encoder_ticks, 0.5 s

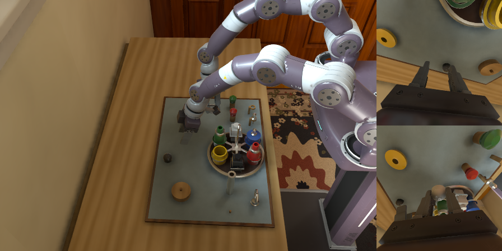R joints 1 38 39 68 25 43 -128, 487 -137 916, -9 29 -95, -95 -31 0, 33. L joints -24 60 15 63 -20 29 50, 592 -11 898, 30 5 -95, -16 99 0, 48. Torso joints 779. Base. Camera 506 795 1873, 5 -66 -75, -100 -5 -3
2065,2478,2487,2827,2327,2543,586,33,1771,2734,2216,2759,1818,2378,2615,48,779,0,0,2048

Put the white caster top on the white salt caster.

1911,2347,2541,2944,2253,2566,362,19,1843,2918,2122,2564,1867,2471,2544,48,779,0,0,2048
